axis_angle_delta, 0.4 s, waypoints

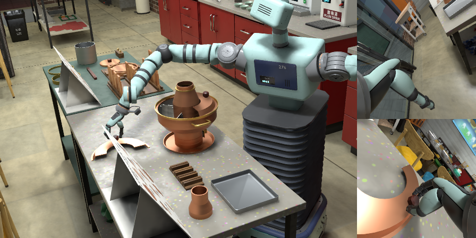R 561 -570 789, -1 0 -100, 86 -51 -1, 27, tips 13 20 104, 18 59 105, 3 60 105. L 413 518 855, 0 0 -100, -100 6 0, 81, tips 12 10 103, 18 -89 104, 4 -89 105. Base. Camera 1799 654 1687, -73 -52 -44, -55 83 -7

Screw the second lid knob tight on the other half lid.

right position: 0.1 -0.1 0.0; rotation: 0.01 -0.03 1.00 13.9; gripper: 0.5; thumb: 0.2 1.9 -0.5; index: -0.1 -1.2 -0.3; middle: 0.1 -0.6 -0.1
left position: 0.0 0.0 0.0; thumb: 0.1 0.0 0.0; index: 0.0 0.0 0.0
base: 0.0 0.0 0.0
